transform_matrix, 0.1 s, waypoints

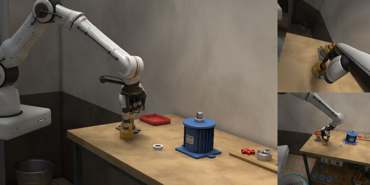R 570 200 69, 1 0 -100, -42 91 -1, 24, tips 21 35 177, 21 95 178, 9 64 89, -14 60 79, -31 60 72. Base. Camera 1475 -1476 585, -44 87 -20, 89 46 2
matrix: -0.907 -0.420 0.009 0.570 -0.420 0.907 -0.004 0.200 -0.006 -0.008 -1.000 0.069; gripper: 0.024; thumb: 0.021 0.035 0.177; index: 0.021 0.095 0.178; middle: 0.009 0.064 0.089; ring: -0.014 0.060 0.079; little: -0.031 0.060 0.072
base: 0.000 0.000 0.000

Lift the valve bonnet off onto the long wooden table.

matrix: -0.902 -0.432 0.008 0.570 -0.432 0.902 -0.005 0.200 -0.005 -0.008 -1.000 0.086; gripper: 0.026; thumb: 0.021 0.033 0.177; index: 0.021 0.096 0.178; ring: -0.014 0.061 0.079; little: -0.030 0.059 0.072
base: 0.001 0.000 0.000
